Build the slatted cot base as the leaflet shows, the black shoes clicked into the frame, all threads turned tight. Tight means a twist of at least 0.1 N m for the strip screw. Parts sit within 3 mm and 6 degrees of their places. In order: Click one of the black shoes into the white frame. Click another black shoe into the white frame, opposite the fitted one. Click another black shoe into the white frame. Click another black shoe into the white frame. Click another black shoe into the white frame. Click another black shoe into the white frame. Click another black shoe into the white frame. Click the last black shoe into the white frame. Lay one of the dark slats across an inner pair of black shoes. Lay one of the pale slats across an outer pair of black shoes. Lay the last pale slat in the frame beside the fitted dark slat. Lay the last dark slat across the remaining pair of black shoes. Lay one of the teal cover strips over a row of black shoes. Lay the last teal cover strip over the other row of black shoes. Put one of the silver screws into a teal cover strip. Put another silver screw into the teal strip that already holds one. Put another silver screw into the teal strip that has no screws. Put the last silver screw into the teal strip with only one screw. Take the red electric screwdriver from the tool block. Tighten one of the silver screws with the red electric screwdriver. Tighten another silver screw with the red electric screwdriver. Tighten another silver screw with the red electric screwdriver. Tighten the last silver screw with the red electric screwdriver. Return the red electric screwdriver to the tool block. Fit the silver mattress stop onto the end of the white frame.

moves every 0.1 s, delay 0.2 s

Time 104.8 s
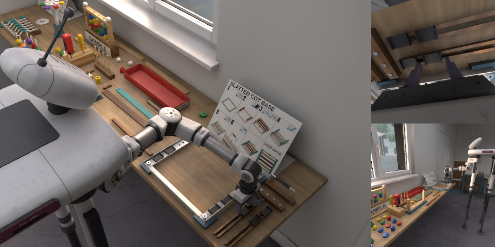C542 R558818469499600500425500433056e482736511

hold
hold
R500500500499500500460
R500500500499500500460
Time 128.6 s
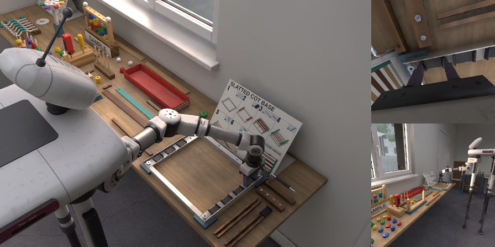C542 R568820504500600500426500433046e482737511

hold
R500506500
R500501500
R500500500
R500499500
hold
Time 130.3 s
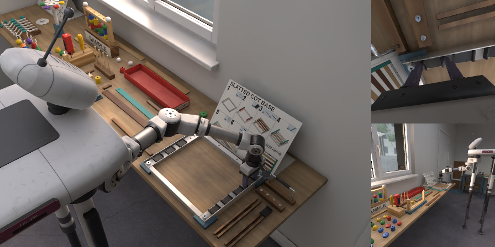C542 R568818504500600500426500433056e481736512

R504496453
R504501455
R503502465
R501501477
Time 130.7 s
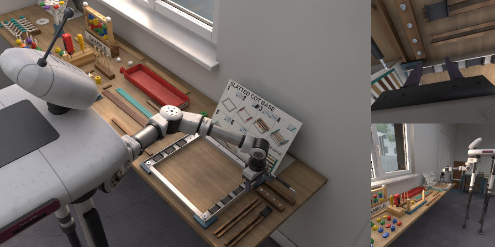C542 R570812490500600500426500433056e484733511

R501501488
hold
R500500500
hold
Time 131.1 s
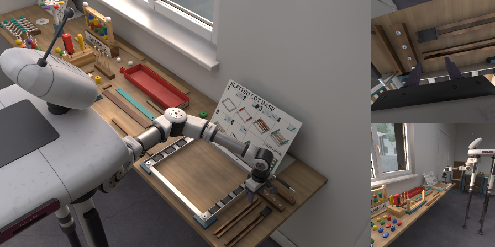C542 R571813479500600500426500433056e488733508

hold
hold
R506502494
R512504486
R518506479
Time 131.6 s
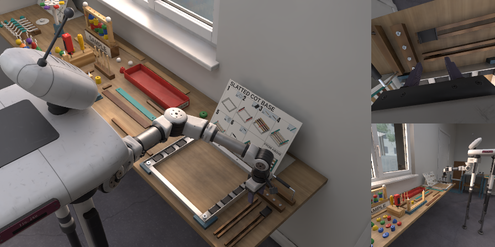C542 R571813479500600500426500433056e488733508

R520507477
R517510481
R511514488
R505515494
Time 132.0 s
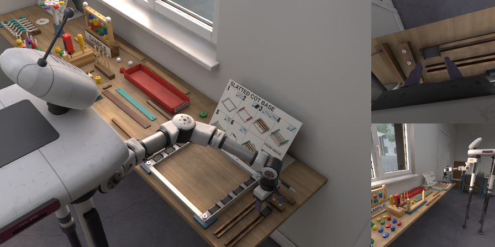C542 R579816470500600500426500433056e495735501

R502514498
R501508500
hold
hold
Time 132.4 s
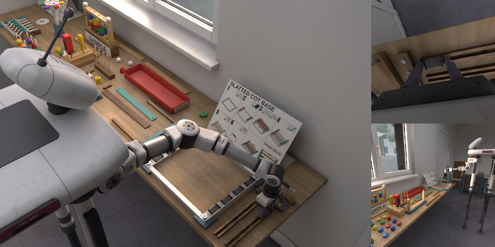C542 R581822468500600500426500433056e499738497

R499500500500500500460
R500500500500500500460
R500500500500500500460
R500500500500500500460
R500500500500500500490
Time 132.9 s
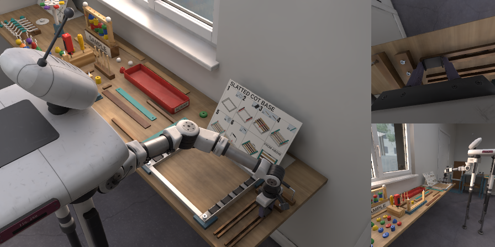C542 R581822468500600500426500433047e499739497

R500500500500500500490
R500500500500500500490
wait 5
R500488500
R499477501
R494469508
R488469517
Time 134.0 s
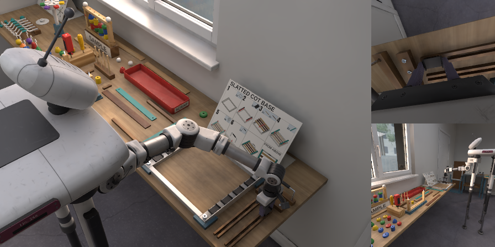C542 R581819468500600500426500433046e499738497

R480480530
R473495538e469499526
R471501541
R471502542
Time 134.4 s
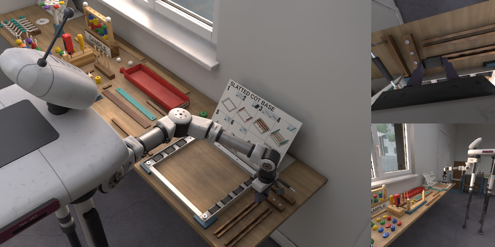C542 R574808478500600500426501433047e492731505

R471501542
R471501542
R471501542
R471501542
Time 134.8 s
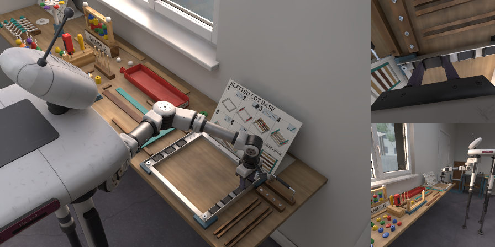C542 R560809498500600500426500433047e473731517

R471501542
R471501542
R471501542
R471501542
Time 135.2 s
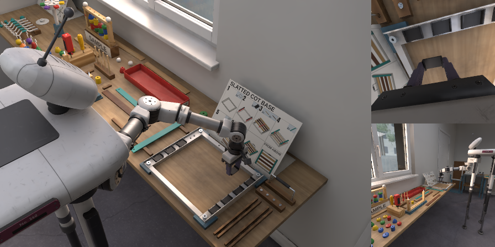C542 R548809514500600500426500433047e462730522

R471501542
R471501542
R471501543e474503503
R471501542
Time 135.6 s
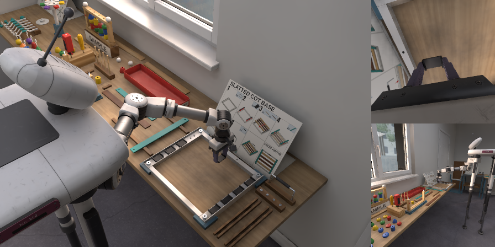C542 R535810532500600499426500433047e449729525

R471501542
R471500542501500501500
R471500542
R472501541
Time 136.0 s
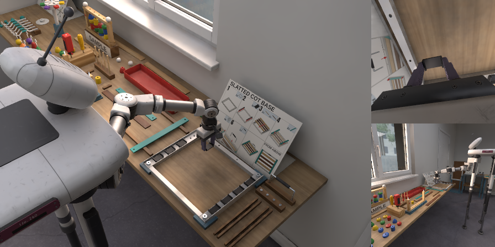C542 R521810553500600500426500433047e438730526

R473501540
R475501536
R481500527
R488500518
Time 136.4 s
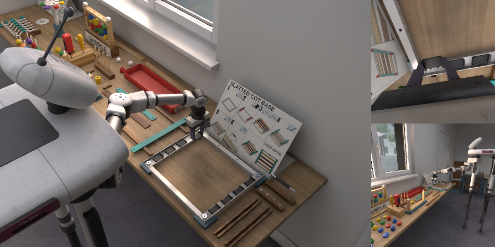C542 R509811570500600500426499433046e433730526

R494500509
hold
hold
R501509500
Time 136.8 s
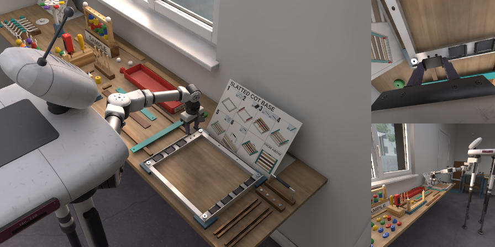C542 R505811574500600500426500433046e433730526

R502518500
R502518500
R501511500
R499507500
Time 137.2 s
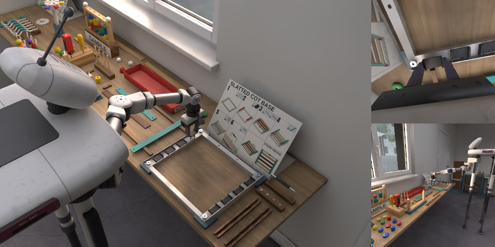C542 R506816574499600500426499433046e434732526

R499507500
R500507500500500499500
R500507500
R500506500
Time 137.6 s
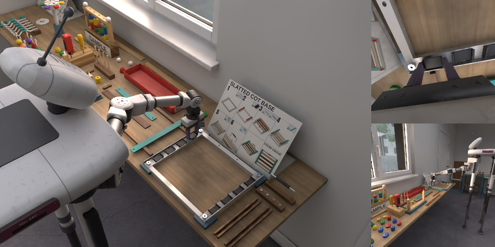C542 R506819574500600500426500433046e435734525

R500507500
R500509500
R500511500
hold
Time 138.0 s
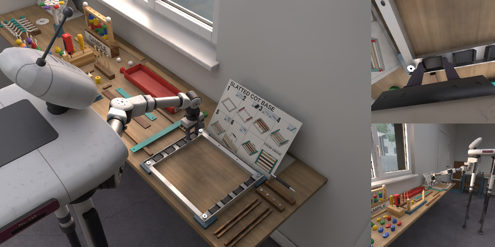C542 R506820574501600500426500433046e435735525

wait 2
R500506500
R500501500
R500500500
R500499500
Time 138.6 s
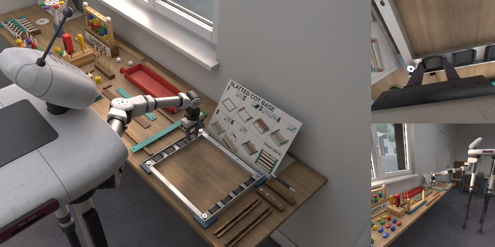C542 R506820574500600499426500433046e435735525

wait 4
R500498500
hold
hold
R500499500
R500500500500500500510
hold
hold
hold
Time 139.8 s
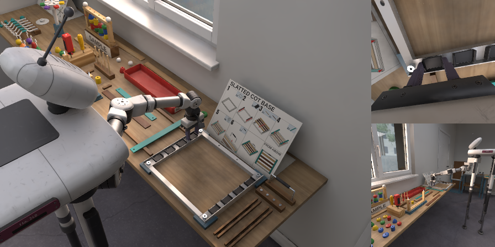C542 R506820574500600499426500433046e435735525

hold
hold
R500499500
R499488500
R495478501
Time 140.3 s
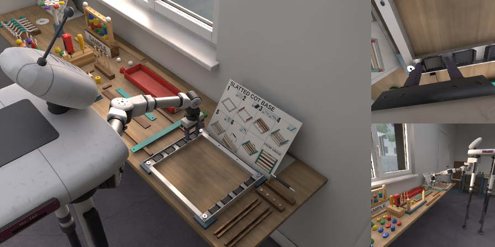C542 R506820574500600500426500433056e435735525

R477478505
R458486508500500500496
R444493510
R439498510
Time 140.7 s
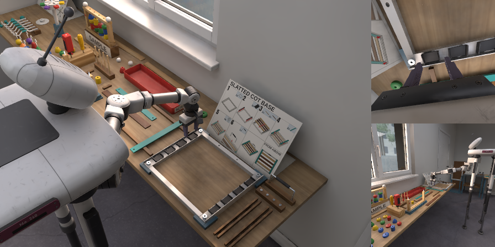C542 R502813575500600500426500433056e430731526

R438501510
R438502509
R438503509
R437503510500500501500e462503484
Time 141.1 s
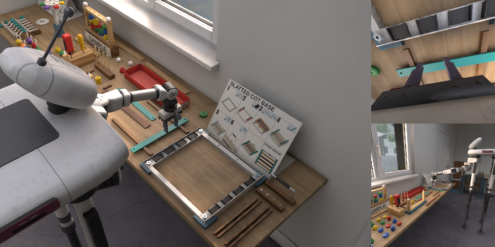C542 R476811579501600500426500433052e410729523

R438503509e467503485
R438504509
R438503510
R438503509
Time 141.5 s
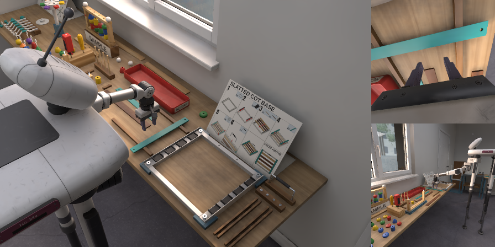C542 R449812583500600500426500433052e393729516

R437503509
R438503509
R443503509
R450502508
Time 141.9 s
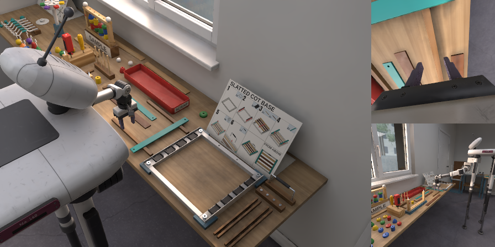C542 R422814587500600500426500433052e382729510

R463502505
R476501503
R488500502
R496500501
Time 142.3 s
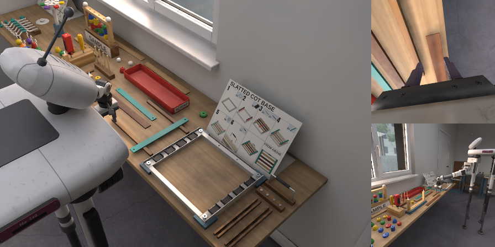C542 R400815590501600500426500433052e378731506

hold
hold
R493503508
R485506517
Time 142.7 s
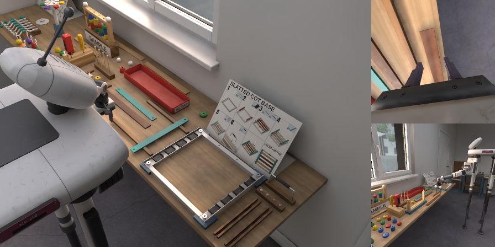C542 R397815590500600500426500433052e378731506

R479510525
R477511528
R482510521
R489508513
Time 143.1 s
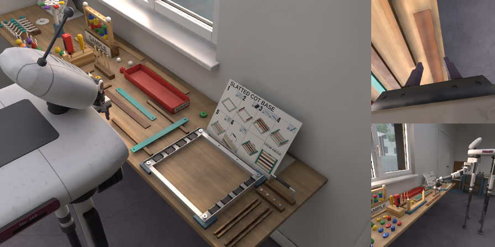C542 R390818598500600499426500433052e384734510

R491507510
R492507509
R496506505
R499503502501500501500
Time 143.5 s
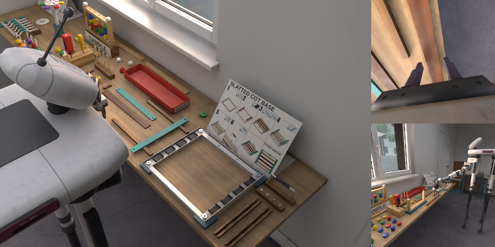C542 R385821604501600499426500433052e400739518

hold
hold
hold
R504500497
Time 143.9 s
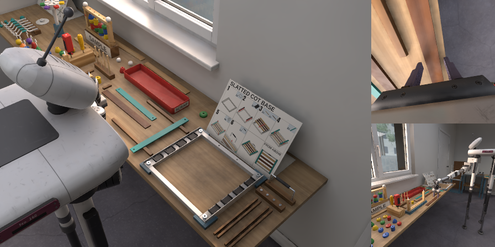C542 R384823604500600500426500433052e408741520

R508500491
R508500487
R509504489
R507511492
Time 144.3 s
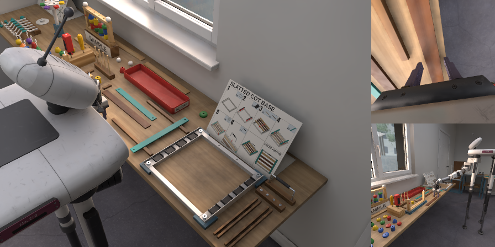C542 R386823602499600500426500433052e397739516

R504511495
hold
hold
R500500500500501500460
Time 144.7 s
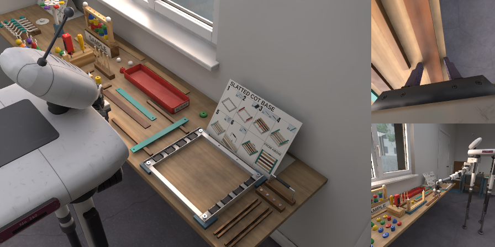C542 R389826599500600500426500433052e391740513

R501500500500501500460
R500500500500500500460
hold
hold
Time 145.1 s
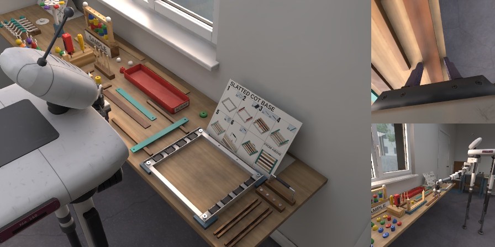C542 R389826599500600500425500434052e391740513

R501500500500500500460
hold
R500500500
hold
hold
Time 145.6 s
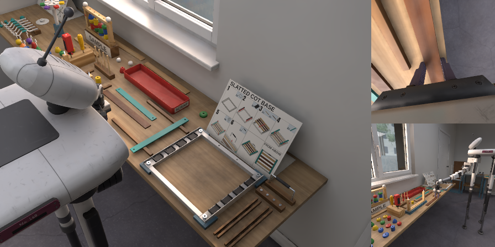C542 R389826599500600500425500434037e390740513

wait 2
R500489500
R502479498
R512477490
R525482480
R537487471499500499500
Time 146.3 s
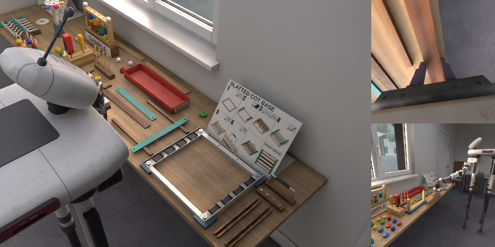C542 R390820598500600500425500433037e388737512

R545490465
R548491463499499499500
R549492463498499499500e489495491
R549493464498500499500e494496495
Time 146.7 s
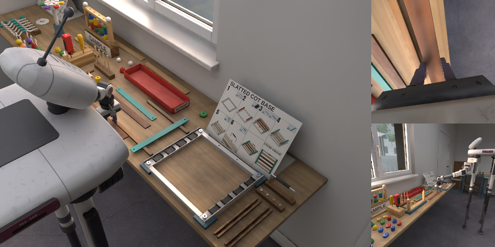C542 R407815586500600500426500433037e377730506

R549494464
R549494463499500499500
R549494463
R549495464499501499500
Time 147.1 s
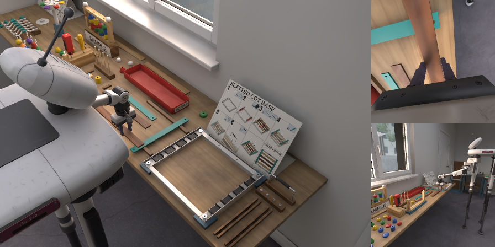C542 R431811568501600499426500433037e374726503

R549496464
R549497464
R549498463e517502513
R548499463e520506514
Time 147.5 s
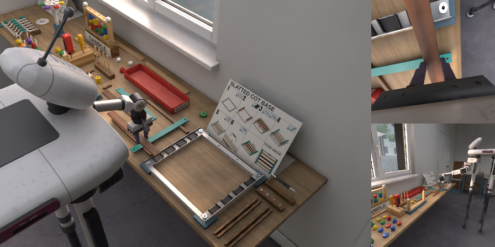C542 R449810555502600498426500433037e376725506

R548499464500500500500
R549498464
R548498464
R548498464
